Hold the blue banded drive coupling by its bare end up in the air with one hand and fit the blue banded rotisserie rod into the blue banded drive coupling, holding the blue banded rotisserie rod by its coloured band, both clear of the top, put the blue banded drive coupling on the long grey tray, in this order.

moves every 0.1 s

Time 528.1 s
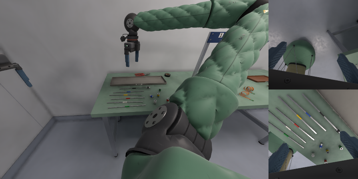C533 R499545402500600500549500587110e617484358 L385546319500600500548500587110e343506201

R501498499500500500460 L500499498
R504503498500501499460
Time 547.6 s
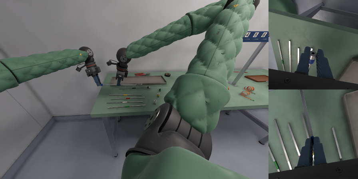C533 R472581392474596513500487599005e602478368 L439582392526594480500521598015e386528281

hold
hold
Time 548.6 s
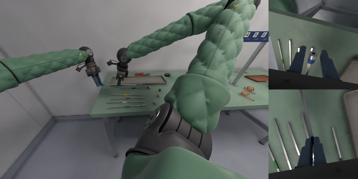C533 R473581392474596513500487599005e602478367 L439582391526594480500521598032e385528281

L498485499
R503498503 L496473497
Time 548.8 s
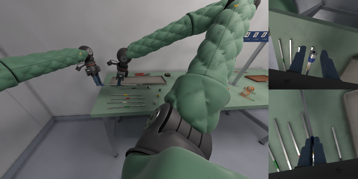C533 R473581392474596513500487599005e602478367 L438580392526594480500521598032e386527281

R506498511 L493463495
R511498521498499500500 L492459491
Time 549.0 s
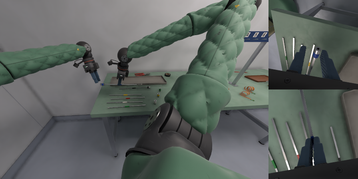C533 R474581394474596513500487599005e604479367 L437572391526594480500521598032e386523280

R515499531497499500500 L493462489
R517500537497499500500e507516507 L495470489
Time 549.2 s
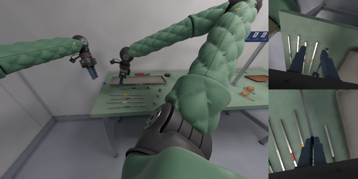C533 R477581401473596510498489599005e606482367 L435565389526594480500521598032e385520278

R517500539498499500500e505515507 L496477490
R517500538498499500500e505516509 L497487493
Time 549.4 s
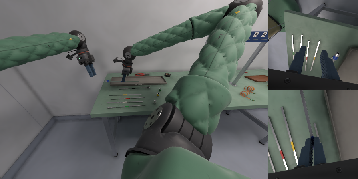C533 R479581407473596508498491600005e608484367 L435561388526594480500521598032e383517277

R517501538498499500500e504518510
R518501539497499501500e504519511 L500497498
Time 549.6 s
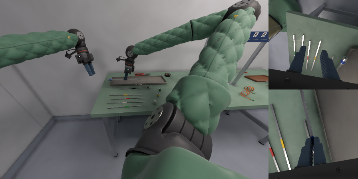C533 R484582417473596506497493600005e609487368 L434559387526594480500521598032e383516276

R518503538497498500500e501520513
R518506538498498500500e498520516
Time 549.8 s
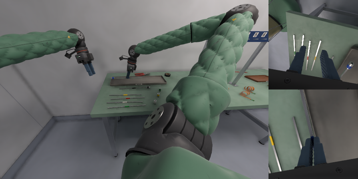C533 R488583425473596503495496600005e610490369 L434559387526594480500521598032e383516276

R517510536498499500500e497521517
R515516532498499501500e495521518
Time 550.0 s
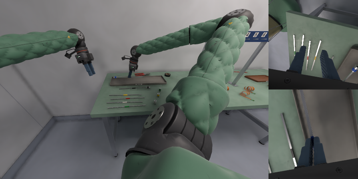C533 R491585433473596501494498600005e611493371 L434559386526594480500521598032e383516276

R512524526498499500500e494522519
R508525517
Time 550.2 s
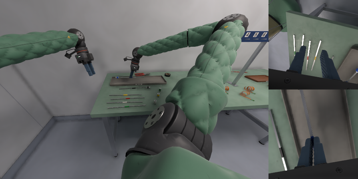C533 R494590439472596499493500600005e610497374 L434559386526594480500521598032e383516276

R504524507
R502517501
